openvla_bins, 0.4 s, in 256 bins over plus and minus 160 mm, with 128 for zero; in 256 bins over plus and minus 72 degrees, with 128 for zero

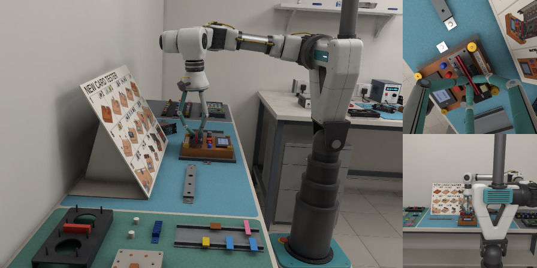R -12 -4 1087, 4 95 32, -52 -25 82, 8, tips 0 -10 198, 11 5 199, -9 5 199. Base. Camera 398, 6 -95 -31

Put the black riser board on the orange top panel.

128 130 129 128 128 128 0 128 128 128 128 128 128 128 128 128 128 128 128
